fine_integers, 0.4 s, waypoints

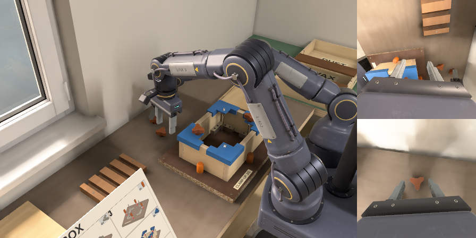R 726 9 48, 43 10 -90, 23 -97 0, 63. L 516 196 193, 1 0 -100, 97 -22 1, 58. Base. Camera -67 907 908, 48 -64 -60, -80 -60 1
72555,905,4847,-29938,-3452,-6907,6266,51647,19590,19258,24493,19513,161,5785,0,0,0

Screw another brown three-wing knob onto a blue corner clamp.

73202,1025,1501,-29947,-3436,-6895,6266,51684,19628,19218,24543,19469,165,5785,1,5,0
